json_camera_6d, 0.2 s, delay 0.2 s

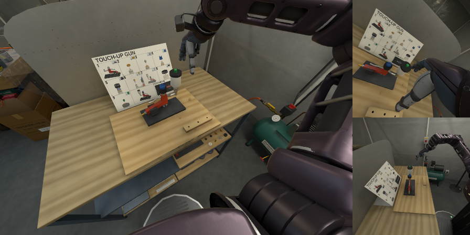R 37 -185 406, -4 65 76, -28 -74 61, 81, tips 12 -10 103, 20 90 104, 6 90 105, -8 34 55, -18 33 50. Base. Camera 1380, 0 -64 -77
{"arm": {"position": [0.037, -0.185, 0.406], "rotation": [-0.959, 0.185, -0.214, -0.279, -0.738, 0.614], "gripper": 0.081, "thumb": [0.012, -0.010, 0.103], "index": [0.020, 0.090, 0.104], "middle": [0.006, 0.090, 0.105], "ring": [-0.008, 0.034, 0.055], "little": [-0.018, 0.033, 0.050]}, "base": [0.000, 0.000, 0.000]}

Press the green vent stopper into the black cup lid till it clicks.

{"done": true}
